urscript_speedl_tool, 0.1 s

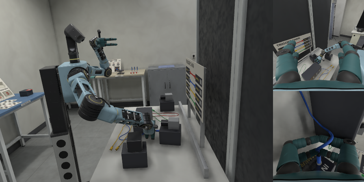R 50 549 1032, 17 68 71, 15 -73 66, 0, tips 19 -4 109, 19 6 110, -19 8 109, -19 -8 109. L -206 -12 1308, 57 7 -82, -82 4 -57, 112, tips 19 66 131, 19 -66 131, -19 -66 131, -19 66 131. Base. Camera 1434, -2 26 97, 100 8 0

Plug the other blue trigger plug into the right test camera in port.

speedl(in_tool([0.000, 0.000, 0.000, 0.00, 0.00, 0.00]), a=5) # right
rq_move(255) # right
set_thumb([0.000, -0.091, 0.040]) # right
set_index([0.000, 0.110, 0.065]) # right
set_middle([0.000, 0.095, 0.060]) # right
set_ring([0.000, -0.100, 0.060]) # right
speedl(in_tool([0.000, 0.000, 0.000, 0.00, 0.00, 0.00]), a=5) # left
rq_move(0) # left
set_thumb([0.000, 0.000, 0.000]) # left
set_index([0.000, 0.000, 0.000]) # left
set_middle([0.000, 0.000, 0.000]) # left
set_ring([0.000, 0.000, 0.000]) # left
set_base([0.000, 0.000, 0.00])
